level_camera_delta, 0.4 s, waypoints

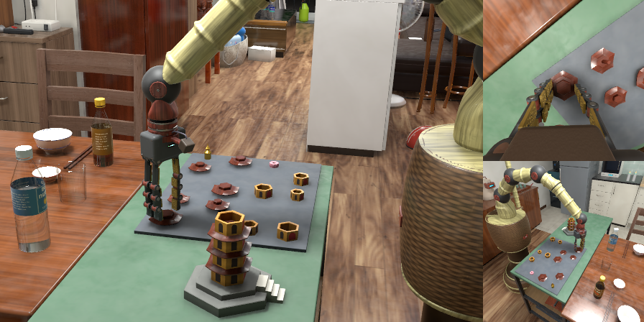R -159 601 1250, 1 100 0, 68 0 73, 50. Base. Camera 649, 1 37 93, 100 -2 0

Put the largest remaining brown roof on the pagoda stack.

R501505500500499500476 B500500500
